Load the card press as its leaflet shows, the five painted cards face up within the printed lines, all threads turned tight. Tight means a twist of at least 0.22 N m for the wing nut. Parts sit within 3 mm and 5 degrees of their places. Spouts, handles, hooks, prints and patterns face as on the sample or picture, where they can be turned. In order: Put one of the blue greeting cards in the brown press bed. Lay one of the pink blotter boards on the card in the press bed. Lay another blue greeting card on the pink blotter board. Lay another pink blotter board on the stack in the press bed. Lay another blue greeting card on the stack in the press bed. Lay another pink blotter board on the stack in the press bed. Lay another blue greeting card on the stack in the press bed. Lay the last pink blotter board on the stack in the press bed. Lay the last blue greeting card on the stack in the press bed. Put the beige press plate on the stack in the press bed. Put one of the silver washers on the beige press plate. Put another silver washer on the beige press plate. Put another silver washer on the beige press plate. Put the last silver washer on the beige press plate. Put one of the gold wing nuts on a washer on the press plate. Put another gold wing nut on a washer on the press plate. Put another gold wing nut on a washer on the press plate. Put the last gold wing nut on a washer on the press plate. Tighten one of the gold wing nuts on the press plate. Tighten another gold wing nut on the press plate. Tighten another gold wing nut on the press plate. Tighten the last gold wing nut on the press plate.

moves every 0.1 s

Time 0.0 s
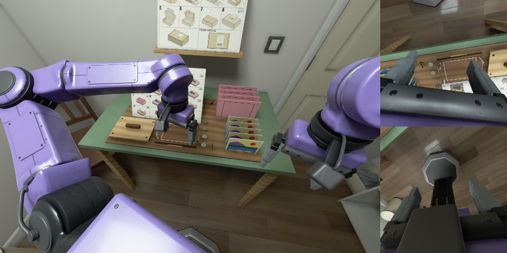C549 R555580286500600500587500451094e605522218 L490598326500600500412500548094e407549319 E529548

hold
R500497500 L500497500
R500491500e500491500 L500491500e500491500
R500482500e500482500 L500482500e500482500
R500473500e500474499 L500473500e500474500
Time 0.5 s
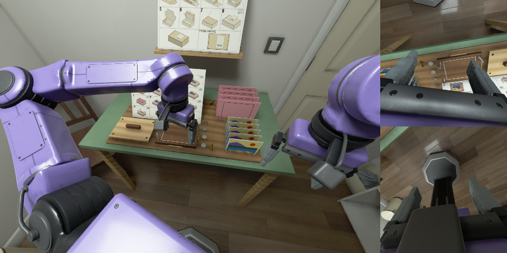C549 R555579286500600500587500451094e605522218 L490597326500600500413500548094e407549319 E529549

R500468499e499471499 L500468499e500471499
R500467499e499471499 L500467499e500471499
R500470500e499472499 L500470500e500472500
R500473500e500473500 L500473500e500473500
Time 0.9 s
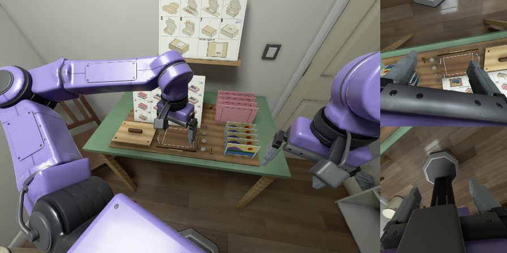C549 R555578286500600500587500451094e605522218 L490596326500600500413500548094e407549319 E529548

R500476500e501474501 L500476501e500474500
R500482500e502477502 L500482500e500477501
hold
hold
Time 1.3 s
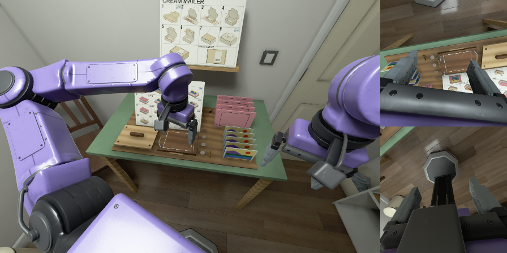C549 R555580286500600500587500451094e605522218 L490598326500600500412500548094e407549319 E529548

hold
hold
R506502502501496501460
R514506504503492503460
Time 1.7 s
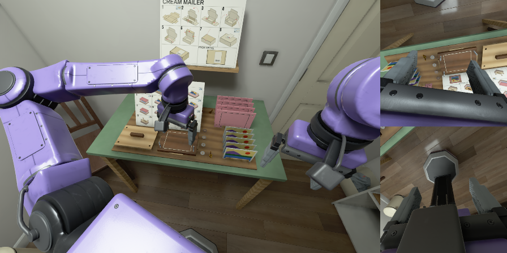C549 R556580286500600500588500452089e605523218 L490598326500600500413500548094e407549319 E529548

R527513508505484507460
R540519511508478510462
R549524513511473513500
R554526511513471514500
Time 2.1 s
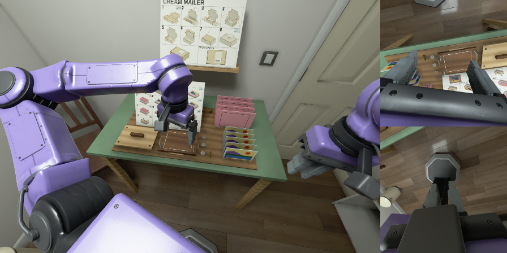C549 R567585289489599507595513473020e616535214 L490598326500600500413500548094e407550319 E529548

R555528508515471514500
R555528504517472514500
R554528500519473514500
R555528497520473514500
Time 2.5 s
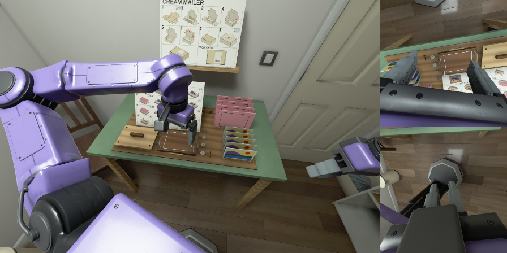C549 R585595291468593518595531509020e626554202 L490598326500600500413500548094e407550319 E529548

R555528492522474514500
R554527489523475514500
R553527484524477513500
R552525479525478512500
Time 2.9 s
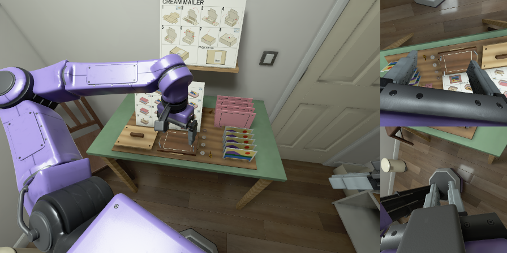C549 R603604288446580527581539544020e627567190 L490598326500600500413500548094e407550319 E529548

R551525474526480510500
R550524469527481509500
R548522464528482508500
R546521460529483507500
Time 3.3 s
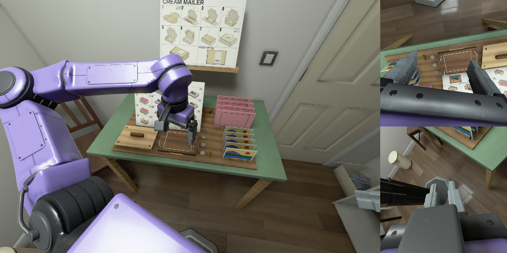C549 R620612279431563535563530571020e625573182 L490598326500600500413500548094e407550319 E529548

R543519456530486505500
R539517456529488503500
R530513462524492502500
R520509472517494501500
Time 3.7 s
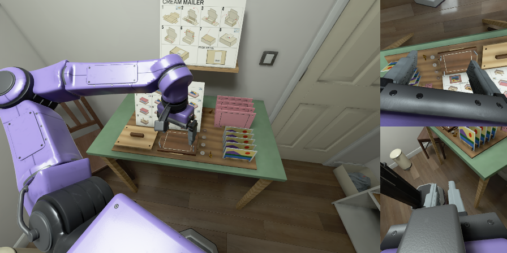C549 R633618265422546542551507586020e623576178 L490598326500600500413500548094e407550319 E529548

R510505484510497500500
R504502493
hold
hold
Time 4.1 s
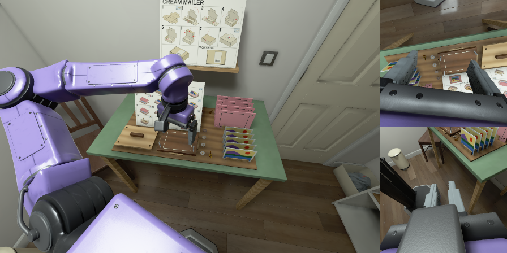C549 R636619260421542544549500587020e623577177 L490598326500600500413500548094e407549319 E529548

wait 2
L501500502
L503501505502500498500
L506502511505499496500
L510503517508499494500
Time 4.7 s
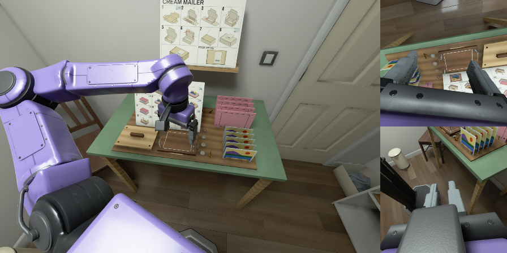C549 R636619260421542544549500587020e623577177 L491598328502600502412501548094e407550319 E529548

L514503523511498492500
L518503530513498489500
L522501535516498486500
L525498540518499483500
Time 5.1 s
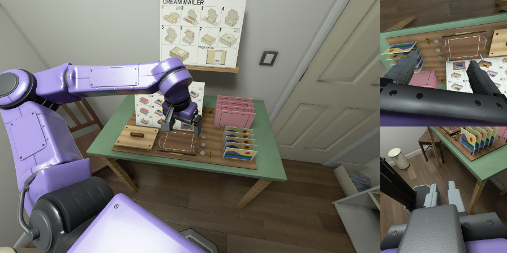C549 R636619260421542544549500587020e623577177 L497599337512598516412504547094e406551320 E529548

L529494543520499481500
L532490545522500478500
L535484545523501476500
L537478544524503474500
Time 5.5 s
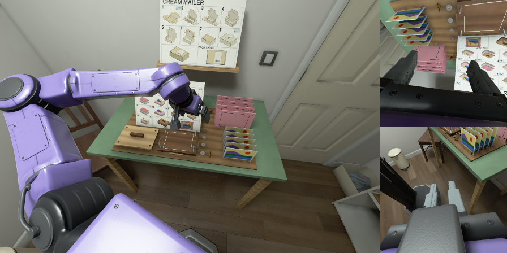C549 R636619260421542544549500587020e623577177 L507597351534586538413513548094e405555320 E529548

L538472539525505472500e494510498
L539467533525508471500
L539462523525512470500
L538459512524516470500
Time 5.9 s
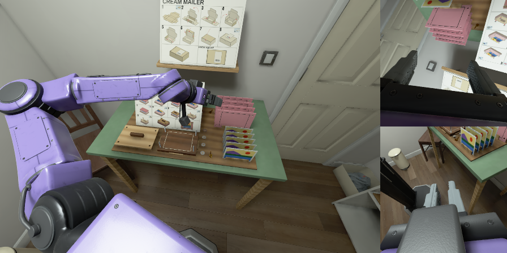C549 R636619260421542544549500587020e623577177 L520587363560558554423524560094e404558320 E529548

L536457499523520470500
L533459484522525472500e492514497
L529464470521529475500e493513497
L524472455519533479500e494512497
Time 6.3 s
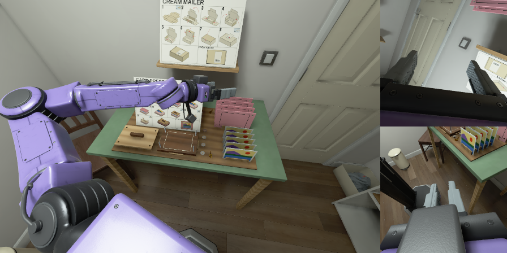C549 R636619260421542544549500587020e623577177 L531573361586521546450526583094e401562319 E529548

L518483443518537485500
L510496433516540491500e495513497
L501512428515542498500e495514497
L492529427514542506500e495513497
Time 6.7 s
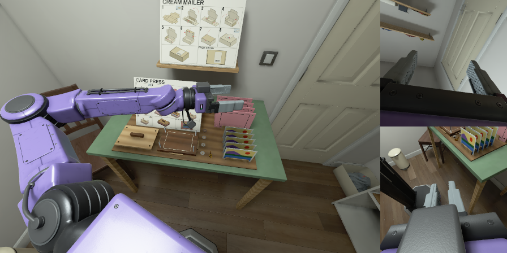C549 R636619260421542544549500587020e623577177 L536570341600503507493513599094e399567318 E529548

L483547431514540515500e494512497
L473562439514537522500e496509497
L464573451515533529500e495508497
L455580465516528534500e496508497
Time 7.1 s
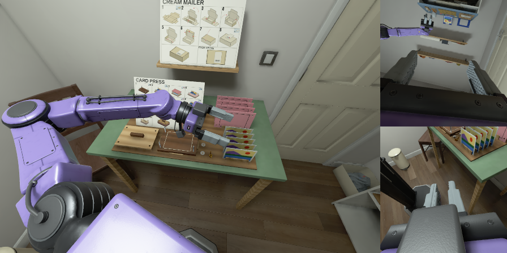C549 R636619260421542544549500587020e623577177 L529588319591525467534500594094e398570317 E529548

L448583480517523538500e496509498
L443582495518517540500e497508498
L439577509519512540500e497507498
L438568520520507539500e497504497
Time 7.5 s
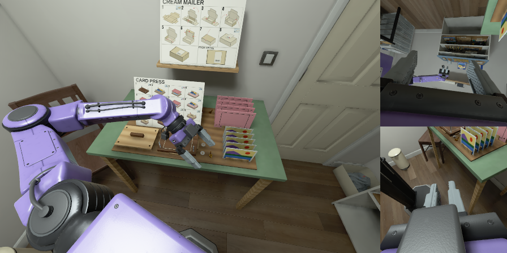C549 R636619260421542544549500587020e623577177 L511614315563566458554502584094e396573316 E529548

L438559528520503537500e497504498
L440548533521500535500e497503498
L443538536520498532500e498503499
L449528536519497528500e499502499
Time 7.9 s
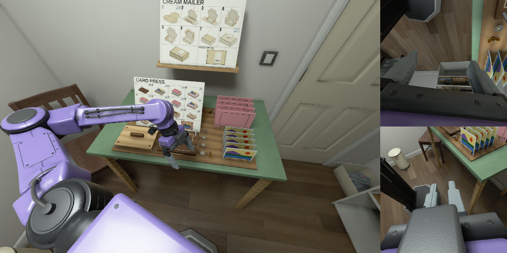C549 R636619260421542544549500587020e623577177 L492632325530592475554505584094e395574315 E529548

L455521534518497524500e499502500
L462514530516497520500e499502500
L469509525514497516500e499501499
L476505520511497512500e499501500
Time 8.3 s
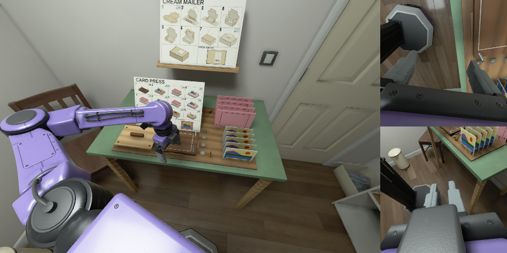C549 R636619260421542544549500587020e623577177 L478637335507599493550502586094e394575314 E529548

L484503513507498508500e500501500
L491501507504499505500e500501501
hold
hold
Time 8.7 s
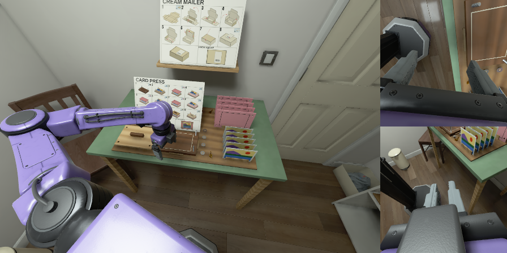C549 R636619260421542544549500587020e623577177 L474638338500600500549500587094e394575314 E529548

hold
L500500500
E488504
E462512
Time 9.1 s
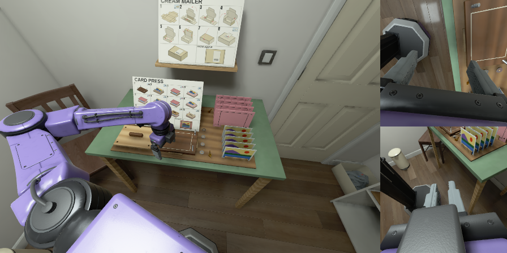C549 R635618264420542542547500588020e624577180 L472638338500600500547500588094e392575312 E528549

E430521
E407528
E403529
E421524
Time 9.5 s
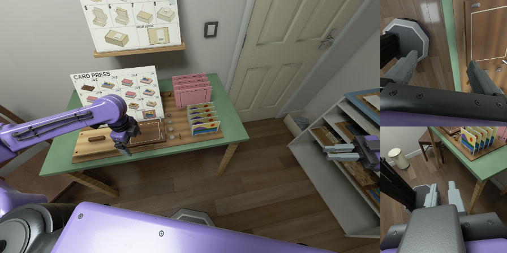C556 R615617311410542511512500599020e635575229 L435636322500600500512500599094e371573269 E507555

hold
hold
hold
hold
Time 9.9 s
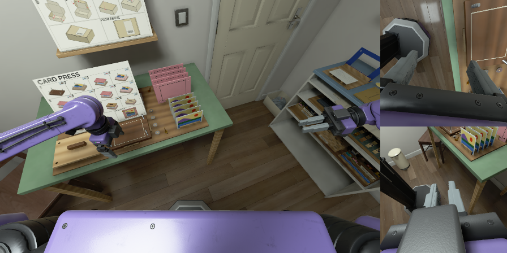C558 R605616325409542500500500600020e634574245 L425635315500600500500500600094e368572254 E500557

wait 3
B500500501
B500500506
B501500515
B501500526
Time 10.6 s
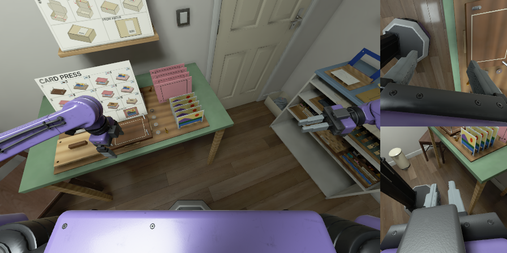C558 R605616325409542500500500600020e634574245 L425635315500600500500500600094e367572255 E500557

R499500501 B502500535
R498500501 B502500543
L499500500 B502500550
B502500557
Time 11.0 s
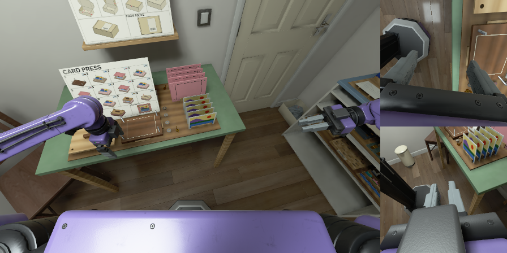C558 R605616325409542500500500600020e634574245 L425635315500600500500500600094e368572254 E500557

L499500499 B503500563
R499499500 L499500499500499500500 B503500569
R499500501500499500500 B503500574
B504500578
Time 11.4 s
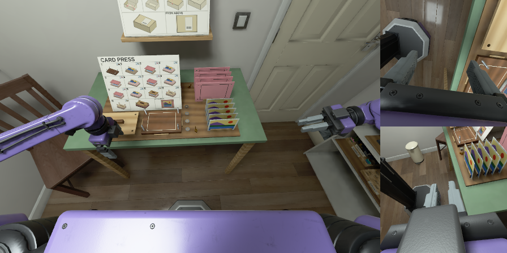C558 R605616325409542500500500600020e634574245 L425635314500600500500500600094e367572254 E500557

R499500500 B504500581
L499500500 B504500583
B504500584
B504500583
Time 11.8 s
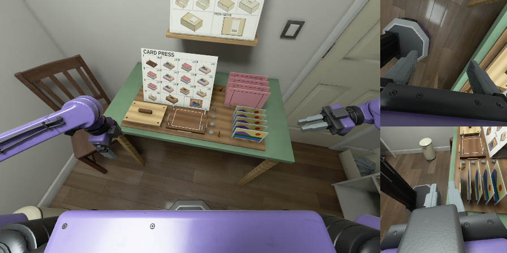C558 R604616325409542499499500600020e634574246 L425635314500600500499500600094e367572254 E500557

B503500582
B503500580
B504500577
B504500573
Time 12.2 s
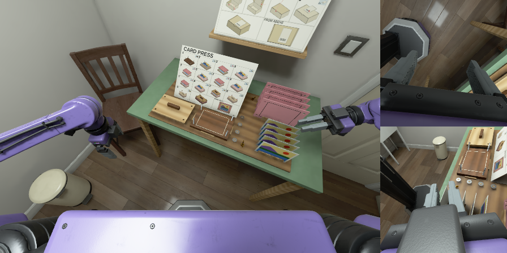C558 R604616325409542499499500600020e634574246 L425635314500600500499500600094e368572254 E500557

B503500567
B502500561
B502500554
L501499499 B503500547
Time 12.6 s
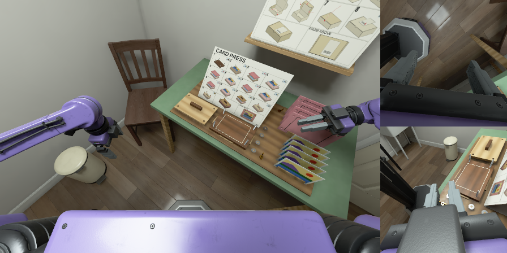C558 R605616325409542499499500600020e634574246 L425635314500600500499500600094e368572254 E500557

R501500499 L501500500 B502500539
B502500530
B501500521
R501499499500501500500 L501499500 B501500512
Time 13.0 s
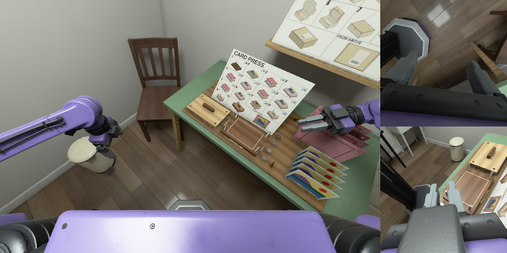C558 R605616325409542499499500600020e634574246 L425635314500600500499500600094e368572254 E500557

R502499498 L501499500500501500500 B501500503
B505500492
R501500500 B512500479
R501501501 L501501502 B519500467
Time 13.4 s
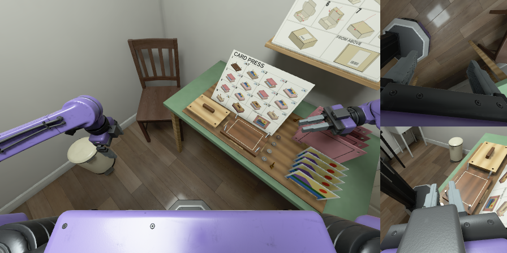C558 R605616325410543500500500600020e634574246 L425635315500600500500500600094e368572255 E500557

B525499456
L502501503 B531499447
R502501500 B537498439
B541498432
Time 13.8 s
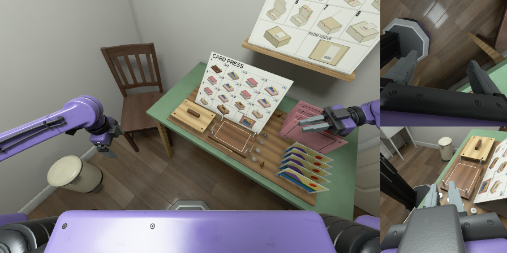C558 R605616325410543500500500600020e634574245 L426635315500600500500500600094e368572255 E500557

B543497425
B545497422
L501500501 B547497421
R501500499 B547497422
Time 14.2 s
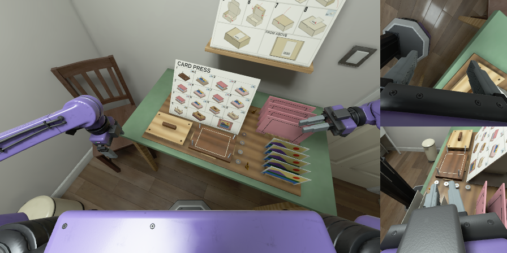C558 R605616324409543500500500600020e634574245 L426635315500600500500500600094e368572255 E500557

B545497423
B542497427
B539497433
B535498441
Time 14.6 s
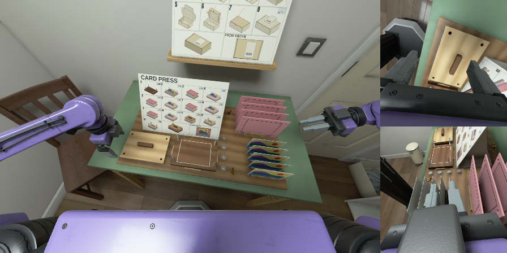C558 R605616324409542500500500600020e634574244 L426636315500600500500500600094e368572255 E500557

L500499498 B530498451
R499499500 B524499461
B517499471
R498499499 B510499483
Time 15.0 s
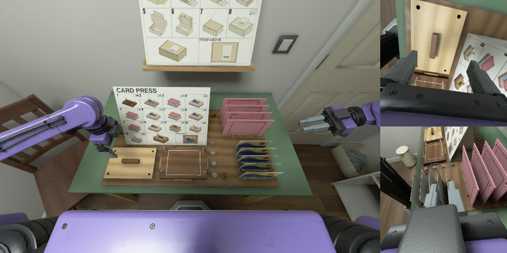C558 R605616324409542500500500600020e634574244 L426635315500600499500501600094e368572254 E500557

L499499497
R498499499
hold
hold
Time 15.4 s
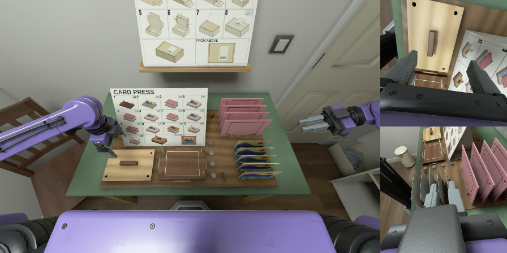C558 R605616325409542500500500600020e634574246 L426635315500600500500500600094e368572255 E500557

hold
hold
hold
L499500499
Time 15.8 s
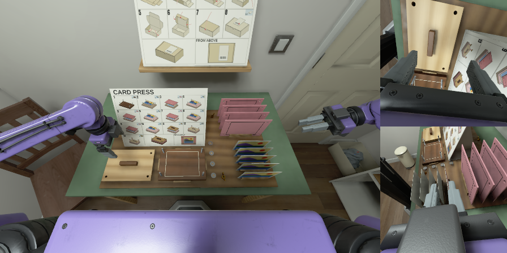C558 R605616325409542500500500600020e634574245 L426635315500600500500500600094e368572254 E500557

hold
hold
hold
R502504502497499497504 B500500500
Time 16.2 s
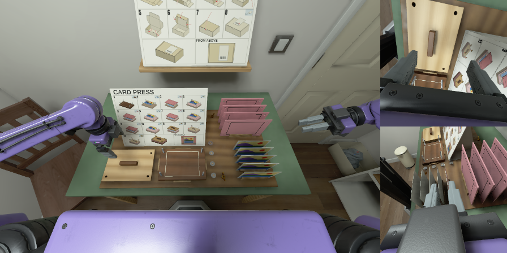C558 R605616325409543500500500600020e634574245 L425635315500600500500500600094e368572254 E500557

R504510505494498493500
R506523510490495488500
R509536516488493484500
R509550519490492487500
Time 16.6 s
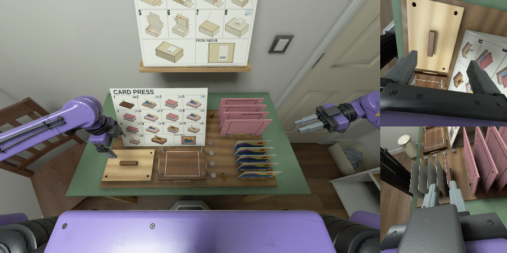C558 R607624328416553490495511599024e633572254 L425635315500600500500500600094e368572255 E500557

R507560517495494492500
R503563507502498502500
R499561496508502509500
R491553485511506513500
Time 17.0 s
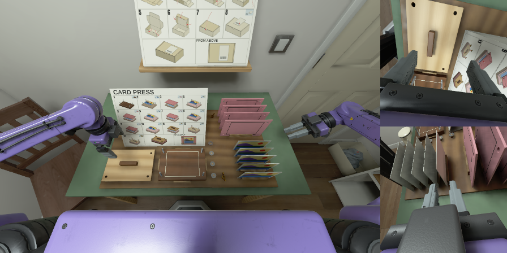C558 R608644330415551488492510599024e629575267 L425635314500600500500500600094e368572254 E500557

R482544481511509513500
R471534484508508510500
R463527490
R460521496502502502500
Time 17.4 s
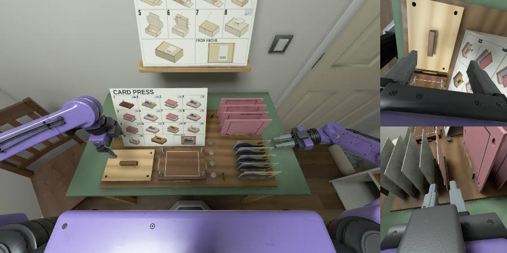C558 R598656326409542499499501600024e630580264 L425635315500600500500500600094e367572255 E500557

R463518499
R472513499
R481509499
R490505499
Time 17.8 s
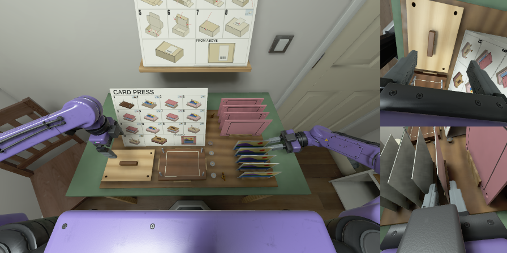C558 R589660325409542499499500600024e629580264 L425635315500600500500500600094e368572254 E500557

hold
hold
hold
R500499500500500500476
hold
